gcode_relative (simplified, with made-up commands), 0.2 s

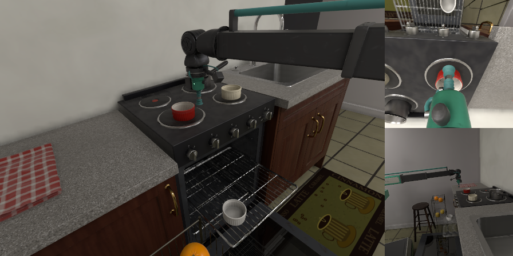R 1025 -126 1002, 0 0 -100, 0 100 0, 40. Camera 654 378 1266, 55 -67 -50, -80 -60 -8

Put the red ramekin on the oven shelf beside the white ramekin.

G91 G1 X42.8 Y-10.1 Z-1.3
